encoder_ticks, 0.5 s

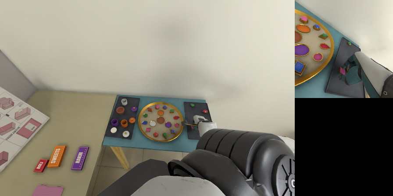R joints -53 51 106 -14 -45 104, 187 -500 813, 0 0 -100, 64 -77 1, 7, tips 15 31 124, 15 62 125, 7 43 70, -10 40 61, -21 40 55. Torso joints 449. Base. Head -36 50. Camera 51 -51 1547, 52 -37 -77, -58 -81 0
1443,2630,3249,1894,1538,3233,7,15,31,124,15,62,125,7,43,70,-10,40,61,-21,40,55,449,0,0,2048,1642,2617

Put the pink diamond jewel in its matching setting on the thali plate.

1488,2598,3310,1945,1635,2916,0,16,44,120,17,49,121,7,43,65,-10,41,57,-21,41,52,449,0,0,2048,1642,2617
